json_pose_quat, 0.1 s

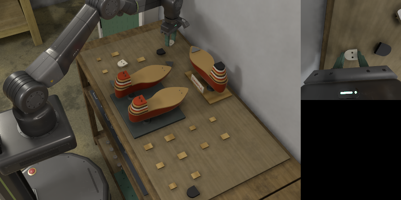R 772 205 873, 0 0 -100, -91 -41 0, 40. Base. Camera 106 -909 1919, 29 59 -76, 90 -44 0
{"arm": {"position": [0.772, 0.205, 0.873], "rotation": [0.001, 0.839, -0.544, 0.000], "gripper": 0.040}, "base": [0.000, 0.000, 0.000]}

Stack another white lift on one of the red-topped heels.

{"arm": {"position": [0.770, 0.204, 0.889], "rotation": [0.002, 0.841, -0.540, 0.000], "gripper": 0.029}}
